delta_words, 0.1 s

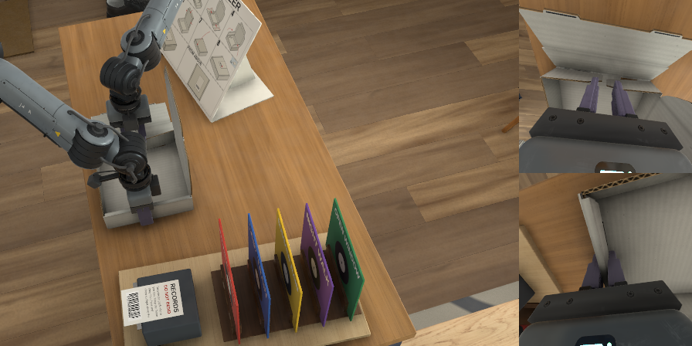R -254 1164 743, 2 100 -9, -25 10 96, 14. L -298 1130 945, -1 100 -1, 97 1 24, 27. Base. Camera 1181, 0 80 60, 100 -1 0

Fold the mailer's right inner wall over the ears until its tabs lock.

R left 1 near 1 tipnear 1 cw 1 open 10 L right 2 down 9 away 5 tipaway 1 open 7 B500500500
